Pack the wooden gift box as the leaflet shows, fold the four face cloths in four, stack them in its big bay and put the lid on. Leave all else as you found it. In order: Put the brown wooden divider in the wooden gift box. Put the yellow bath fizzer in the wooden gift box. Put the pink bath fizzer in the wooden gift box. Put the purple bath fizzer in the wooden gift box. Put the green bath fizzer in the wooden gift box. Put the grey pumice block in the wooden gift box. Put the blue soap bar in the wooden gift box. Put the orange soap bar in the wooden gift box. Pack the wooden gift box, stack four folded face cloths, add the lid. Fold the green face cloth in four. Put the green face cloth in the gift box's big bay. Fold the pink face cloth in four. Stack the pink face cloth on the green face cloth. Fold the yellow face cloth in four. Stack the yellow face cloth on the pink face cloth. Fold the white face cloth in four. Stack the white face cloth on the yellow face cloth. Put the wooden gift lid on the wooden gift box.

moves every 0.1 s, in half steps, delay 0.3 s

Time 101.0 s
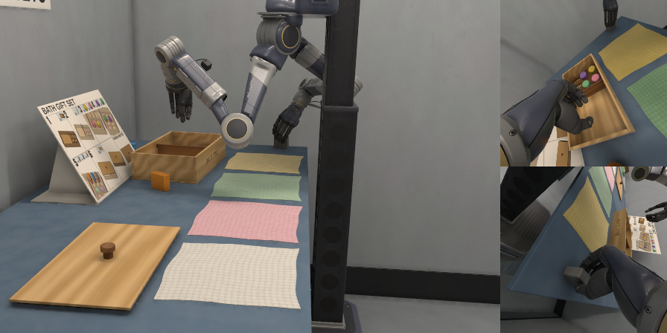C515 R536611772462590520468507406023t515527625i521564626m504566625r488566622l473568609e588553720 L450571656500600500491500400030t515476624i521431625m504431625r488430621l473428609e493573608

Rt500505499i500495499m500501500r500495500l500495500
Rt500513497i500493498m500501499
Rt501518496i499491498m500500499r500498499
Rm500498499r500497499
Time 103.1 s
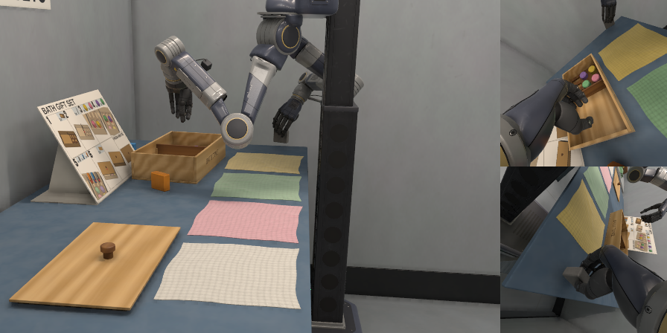C515 R536603773462591520468507406019t516528624i521563626m504563624r488560622l473559609e589551720 L450571656500600500491500400030t515476624i521431625m504431625r488430621l473428609e493573608

R439460472504496501500
R428480459506496500500
R421488453506494500500
R422490451506494500500
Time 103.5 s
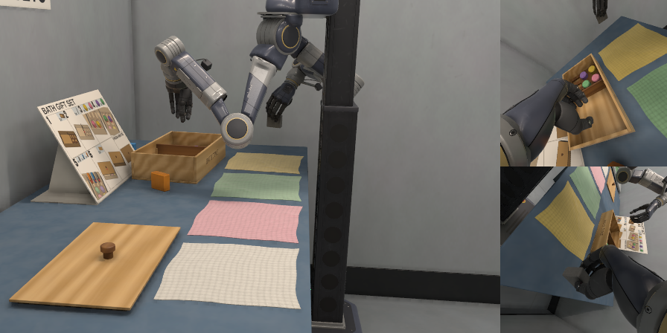C515 R527588771462590520468508406019t515528624i521563626m504563625r488561622l473559609e590551725 L450571656500600500491500400030t515476624i521431625m504431625r488430621l473428609e493573608

R424490452506494500500
R424490452504494499500
R422490451504494499500
R422490451506494500500
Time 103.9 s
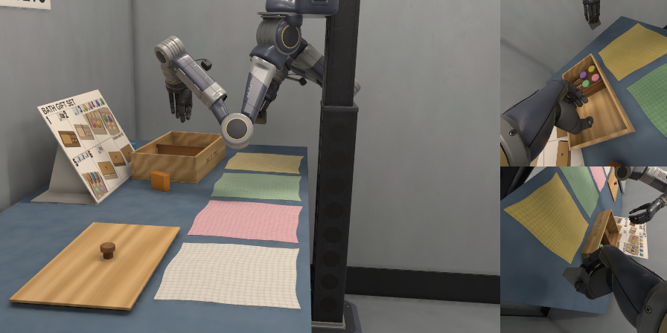C515 R510584762463590523472513405019t515528624i521563626m504563625r488561622l473559609e587556729 L450571656500600500491500400030t515476624i521431625m504431625r488430621l473428609e493573608

R422492451506494500500
R421492453506494500500
R420496457506494500500
R418500458504496499500
